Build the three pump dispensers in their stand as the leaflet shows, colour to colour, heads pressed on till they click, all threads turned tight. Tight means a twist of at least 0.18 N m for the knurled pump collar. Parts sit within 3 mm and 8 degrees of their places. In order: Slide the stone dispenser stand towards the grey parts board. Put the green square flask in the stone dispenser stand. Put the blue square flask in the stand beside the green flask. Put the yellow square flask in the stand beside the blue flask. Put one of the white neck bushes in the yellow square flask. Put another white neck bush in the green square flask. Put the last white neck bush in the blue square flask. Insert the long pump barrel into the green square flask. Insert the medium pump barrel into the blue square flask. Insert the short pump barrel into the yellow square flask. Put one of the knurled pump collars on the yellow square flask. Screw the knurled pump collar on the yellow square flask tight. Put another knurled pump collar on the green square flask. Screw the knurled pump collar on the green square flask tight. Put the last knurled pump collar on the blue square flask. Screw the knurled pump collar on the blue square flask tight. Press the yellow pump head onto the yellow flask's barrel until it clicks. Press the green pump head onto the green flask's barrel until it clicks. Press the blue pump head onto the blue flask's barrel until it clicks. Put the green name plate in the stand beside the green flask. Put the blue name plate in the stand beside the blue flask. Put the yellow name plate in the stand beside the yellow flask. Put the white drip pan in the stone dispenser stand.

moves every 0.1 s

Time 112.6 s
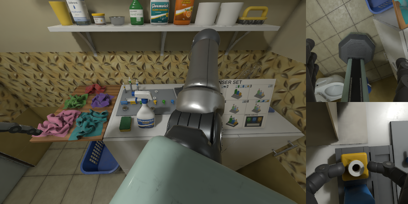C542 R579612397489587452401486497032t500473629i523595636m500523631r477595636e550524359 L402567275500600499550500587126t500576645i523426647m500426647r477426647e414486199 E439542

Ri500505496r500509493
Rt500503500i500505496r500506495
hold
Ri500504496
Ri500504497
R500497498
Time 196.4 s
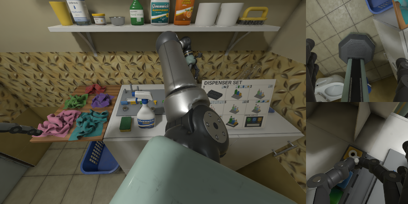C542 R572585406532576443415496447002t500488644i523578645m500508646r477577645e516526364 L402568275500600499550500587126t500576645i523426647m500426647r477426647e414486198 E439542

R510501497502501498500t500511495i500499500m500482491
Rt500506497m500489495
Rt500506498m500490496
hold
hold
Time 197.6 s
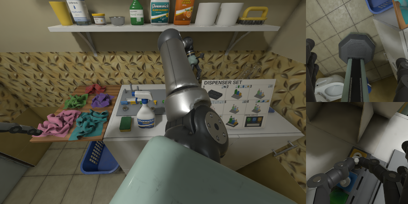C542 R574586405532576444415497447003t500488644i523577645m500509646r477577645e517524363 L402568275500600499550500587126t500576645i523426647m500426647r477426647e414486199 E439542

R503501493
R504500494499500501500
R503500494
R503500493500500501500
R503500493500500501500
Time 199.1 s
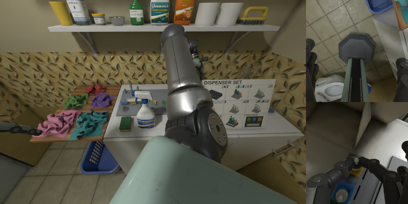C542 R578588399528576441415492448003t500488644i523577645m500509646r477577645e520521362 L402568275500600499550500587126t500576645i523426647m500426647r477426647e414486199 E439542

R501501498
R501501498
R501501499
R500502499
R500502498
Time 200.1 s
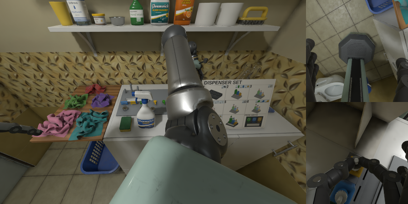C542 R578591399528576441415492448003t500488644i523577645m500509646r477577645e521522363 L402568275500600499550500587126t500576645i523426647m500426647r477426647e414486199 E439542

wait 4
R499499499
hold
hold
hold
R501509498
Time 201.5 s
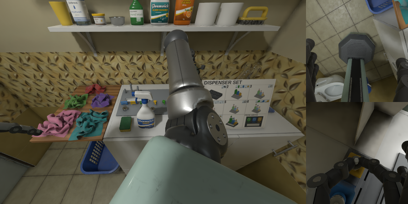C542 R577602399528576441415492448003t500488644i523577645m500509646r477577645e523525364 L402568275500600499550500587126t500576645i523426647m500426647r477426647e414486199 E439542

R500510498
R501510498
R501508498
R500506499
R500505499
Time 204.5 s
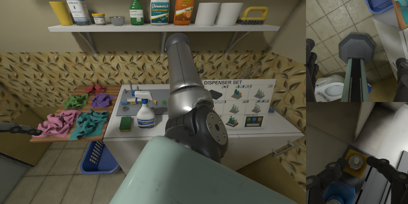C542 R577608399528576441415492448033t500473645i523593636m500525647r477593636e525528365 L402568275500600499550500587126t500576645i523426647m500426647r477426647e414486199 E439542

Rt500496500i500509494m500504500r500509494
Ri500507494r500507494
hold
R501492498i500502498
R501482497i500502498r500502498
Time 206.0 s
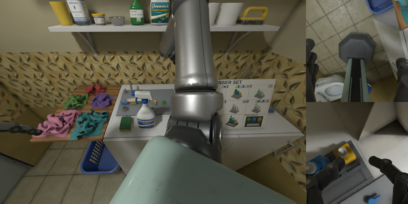C542 R566595393557578473457500410038t500471645i523602629m500527646r477598633e525495347 L402568275500600499550501587126t500576645i523426647m500426647r477426647e414486199 E439542

R475495492499482504500e519488488
R472496493498483505500e520492491
R471496494498483506500e515494492
R471497494498482506500e511493491
R471497493497482506500e513497494
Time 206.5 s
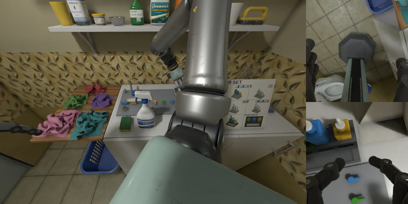C542 R549594390555583492494494400038t500471645i523602629m500527646r477598633e535490340 L402568275500600499550501587126t500576645i523426647m500426647r477426647e414486199 E439542

R470496494497483506500e511497494
R471496494497483506500e507496494
R471496494497483506500e511499497
R471497494497483506500e512502499
R472497494496483506500
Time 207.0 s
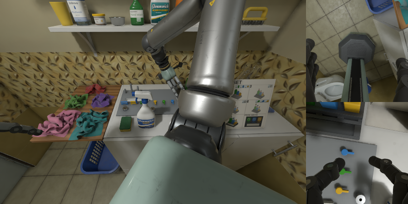C542 R533592388546589503528489405038t500471645i523602629m500527646r477598633e542488338 L402568275500600499550500587126t500576645i523426647m500426647r477426647e414486199 E439542

R472496495495483506500
R472496495494483506500
R472497494493483505500e499502503
R473497494493483505500e502507508
R473497495493483505500e499505507
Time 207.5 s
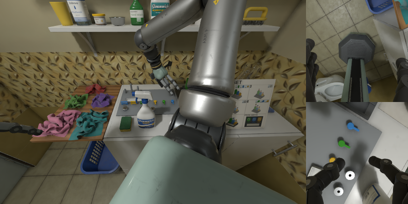C542 R517591386535593505558483421038t500471645i523602629m500527646r477598633e543489338 L402568275500600499550500587126t500576645i523426647m500426647r477426647e414486199 E439542

R473497496493483505500
R473496495493484505500
R472496494493484505500
R472500493493483506500e495506507
R475505493493484507500e502514513
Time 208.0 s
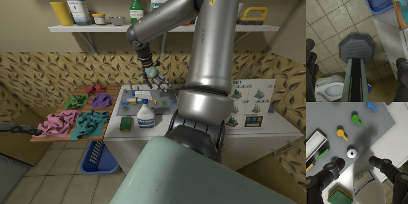C542 R502591384525597502582480446038t500471645i523602629m500527646r477598633e540489340 L403568275500600499550500587126t500576645i523426647m500426647r477426647e414486199 E439542

R484519490494488509500e515520516
R494537486496492511500e530528517
R503547484499497512500e538534517
R507549484500501512500e537537514
R506543487500502509500
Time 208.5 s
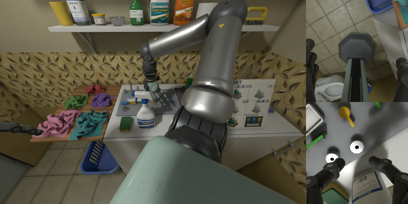C542 R500613377505600498589495454038t500471645i523602629m500527646r477598633e555505348 L402568275500600499550500587126t500576645i523426647m500426647r477426647e414486199 E439542

R503534492
R500519497500500501500
R500507498
hold
hold
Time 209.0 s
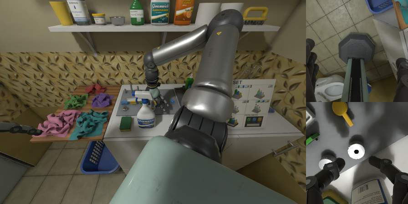C542 R500621376503600498588497454038t500471645i523602629m500527646r477598633e558511350 L402568275500600499550500587126t500576645i523426647m500426647r477426647e414486199 E439542

hold
hold
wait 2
R501499499
hold
hold
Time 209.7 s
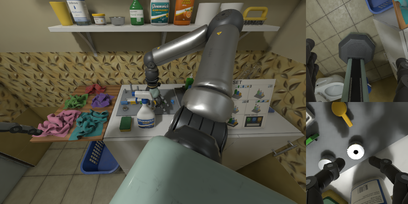C542 R500621376503600498588497454038t500471645i523602629m500527646r477598633e558511350 L402568275500600499550500587126t500576645i523426647m500426647r477426647e414486199 E439542

R500500499m500501500
R501506499501500501500t500496500m500504500
R501512500
R501515500
R501515499m500502500
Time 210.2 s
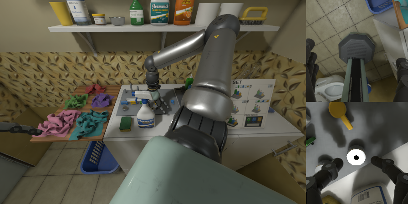C542 R500627376502600499589498454045t500468645i523602629m500531646r477598633e558514352 L402568275500600499550500587126t500576645i523426647m500426647r477426647e414486199 E439542

R501513498
R501511498
R500506499
hold
R501499498
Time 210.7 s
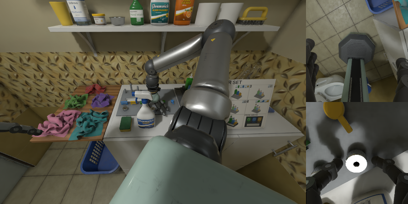C542 R500631376502600499589498454047t500467645i523602629m500531646r477598633e557517354 L402568275500600499550500587126t500576645i523426647m500426647r477426647e414486199 E439542

R501499498
Rt500501500m500499500
Rt500505500m500495500
hold
Rt500505500m500495500
Rt500505500m500495500
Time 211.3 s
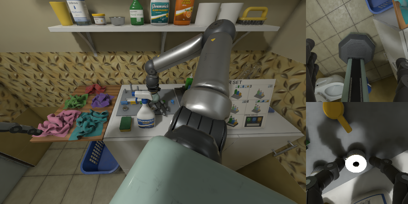C542 R501631376502600499589498454038t500471645i523602629m500527646r477598633e558517354 L402568275500600499550500587126t500576645i523426647m500426647r477426647e414486199 E439542

Rt500505500m500495500
Rt500505500m500495500
Rt500502500m500499500
Rt500505499i500499502m500492498r500504497
Rt500511496i500496504m500482494r500501499
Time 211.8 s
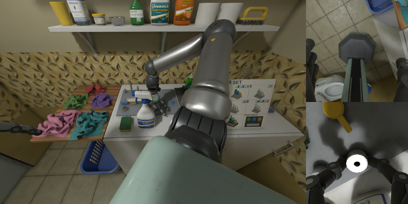C542 R501631376502600499589498454030t500475645i523603629m500523646r477599632e558517354 L402568275500600499550500587126t500576645i523426647m500426647r477426647e414486199 E439542

R500497499t500516494i500494505m500476490r500497503
R501487499i500492506m500477491r500493505
R502477500501502500500t500516495i500492506m500476491r500494505
R505473501501507500500i500495503r500493505
R508473501500512500500r500493504
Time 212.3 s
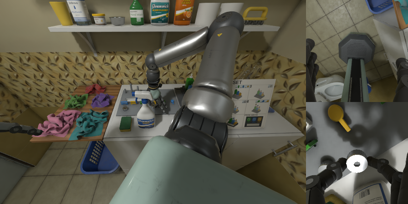C542 R502622377502600500585498447028t500476644i523587641m500522646r477591638e559512351 L402568275500600499550500587126t500576645i523426647m500426647r477426647e414486199 E439542

R510475502499516500500
R512477503499518500500i500503498r500495503
R512477503500518500500r500493504
R512477503500518500500
R512476503500519500500
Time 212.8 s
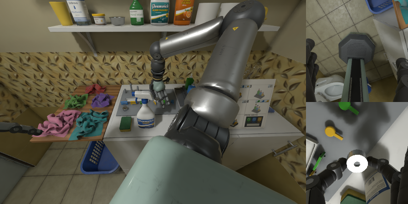C542 R508609379501600499562498422028t500476644i523586642m500522646r477582644e565507343 L402568275500600499550500587126t500576645i523426647m500426647r477426647e414486199 E439542

R511477503500518500500
R512477503500518500500
R512477502500518500500i500502498r500498501
R512477502500518500500
R512477503500518500500
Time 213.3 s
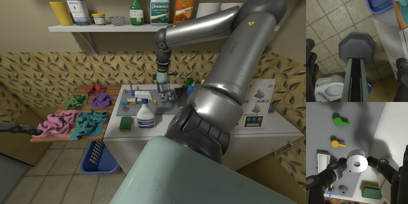C542 R514597381500600499532499405028t500476644i523584643m500522646r477579645e569503337 L402568275500600499550500587126t500576645i523426647m500426647r477426647e414486199 E439542

R512476503500518499500
R512476502499518500500
R512477502499519500500
R512477503500519500500
R512477503500518500500e497488489
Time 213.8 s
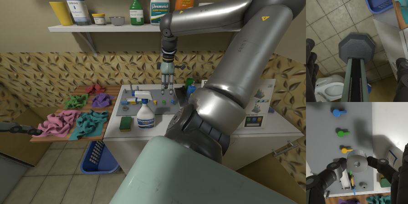C542 R520584383500600498496498400028t500476644i523584643m500522646r477579645e572499331 L402568275500600499550500587126t500576645i523426647m500426647r477426647e414486199 E439542

R512477502500518500500e492481485
R512479502500518499500e493484488
R513481503500518499500e497492493
R513486503500518500500e500497496
R514490503500518500500
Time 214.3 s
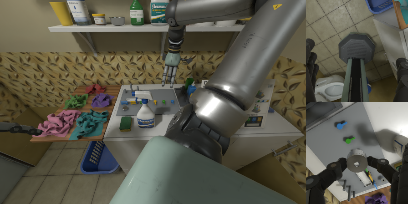C542 R527575386500600498462498407028t500476644i523583643m500522646r477579645e570493325 L402568275500600499550500587126t500576645i523426647m500426647r477426647e414486199 E439542

R515493504500518500500
R515495504500518500500
R515498503500518500500e499496496
R515499503500518500500e497494494
R515499503500518500500
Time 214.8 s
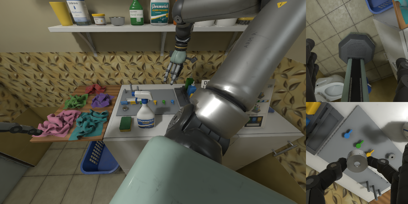C542 R535573388499600498433498426028t500476644i523583643m500522646r477579645e571492323 L402568275500600499550500587126t500576645i523426647m500426647r477426647e414486199 E439542

R515499504500518500500
R516499504500519500500
R516499504500519500500
R515499504501518500500e501501500
R515499503500518499500e497495497
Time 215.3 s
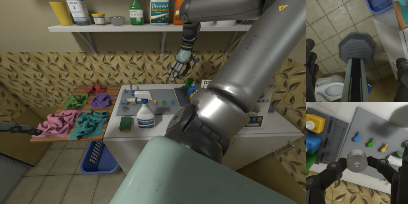C542 R543573391498600499411498454028t500476644i523583643m500522646r477579645e573493322 L402568275500600499550501587126t500576645i523426647m500426647r477426647e414486199 E439542

R516498503500518500500e497496498
R516499503500518500500
R515499503500518500500
R516499504501518500500
R516499504501518500500e501501501
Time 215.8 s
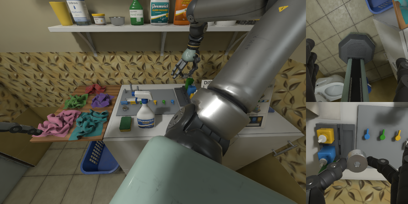C542 R552573394498600500401498487028t500476644i523583643m500522646r477579645e574494321 L402568275500600499550500587126t500576645i523426647m500426647r477426647e414486199 E439542

R515500503500518500500e495496500
R516501504500518500500e497498502
R518504505500518500500
R521509505500518500500
R523513506500518500500
